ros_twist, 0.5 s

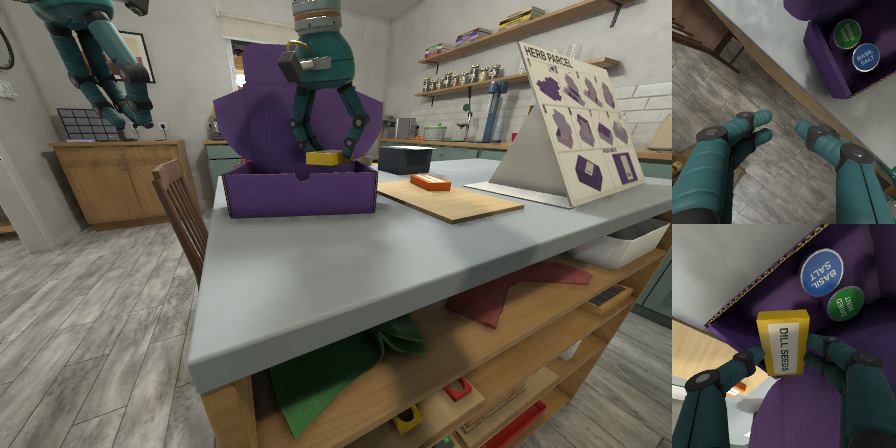R 581 -75 223, 23 -13 -97, 58 82 3, 42, tips 0 -29 145, 12 30 146, -12 30 146. L 557 189 270, 20 -11 -97, -60 -80 -3, 25, tips 0 22 145, 12 -21 146, -12 -20 146. Base. Camera 194 -15 250, 91 -16 -38, -17 -98 0

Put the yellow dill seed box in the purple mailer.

right_twist: {linear: {x: 0.000, y: 0.005, z: -0.121}, angular: {x: 0.01, y: -0.02, z: -0.01}}
right_gripper: {position: 0.027}
right_thumb: {thumb_x: 0.000, thumb_y: 0.000, thumb_z: 0.000}
right_index: {index_x: 0.000, index_y: 0.000, index_z: 0.000}
right_middle: {middle_x: 0.000, middle_y: 0.000, middle_z: 0.000}
left_twist: {linear: {x: 0.000, y: 0.000, z: 0.000}, angular: {x: 0.00, y: 0.00, z: 0.00}}
left_gripper: {position: 0.025}
left_thumb: {thumb_x: 0.000, thumb_y: 0.000, thumb_z: 0.000}
left_index: {index_x: 0.000, index_y: 0.000, index_z: 0.000}
left_middle: {middle_x: 0.000, middle_y: 0.000, middle_z: 0.000}
cmd_vel: {linear: {x: 0.000, y: 0.000}, angular: {z: 0.000}}
